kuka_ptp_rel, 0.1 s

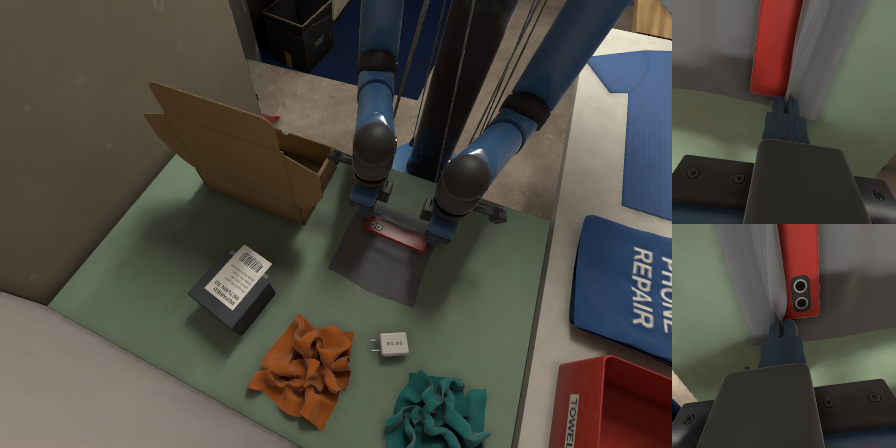R joints -21 19 93 0 -111 -72, 510 -50 29, 0 -1 -100, 100 5 0, 2. L joints -13 16 97 0 -113 -74, 511 114 29, 0 0 -100, -100 -4 0, 2. Torso joints 638. Base. Camera 889 78 702, -41 -23 -88, -45 89 -2

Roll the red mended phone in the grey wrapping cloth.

R: PTP_REL {A1 0.00, A2 0.03, A3 -0.13, A4 0.00, A5 0.09, A6 0.00}
R: GRIP(0.0)
L: PTP_REL {A1 -0.01, A2 0.02, A3 -0.15, A4 0.00, A5 0.13, A6 0.02}
L: GRIP(0.0)
